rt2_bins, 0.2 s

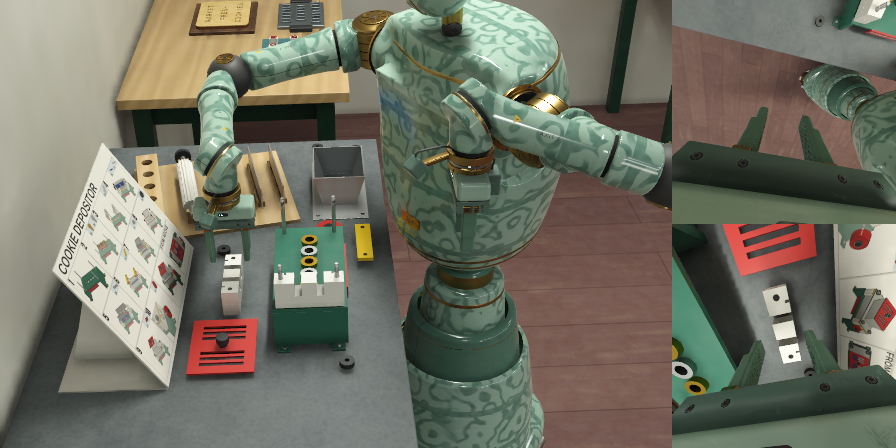R 505 -107 99, -1 0 -100, 86 -51 -1, 54. L 312 346 328, 0 0 -100, -52 -85 0, 42. Base. Camera 1082 1224 1125, -44 -71 -56, -84 54 -2

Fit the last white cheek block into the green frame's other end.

0 128 128 127 128 128 128 130 128 129 128 128 128 128 157 128 128 128
